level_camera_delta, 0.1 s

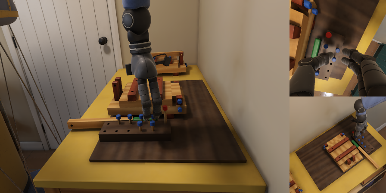R -7 280 529, 6 100 -8, 21 -9 -97, 24, tips 0 -24 177, 15 22 178, -15 23 178. Base. Camera 394, -3 40 92, 100 8 0

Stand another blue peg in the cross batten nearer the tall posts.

R500510499500500499499t500500500i500500500m500500500 B500500500
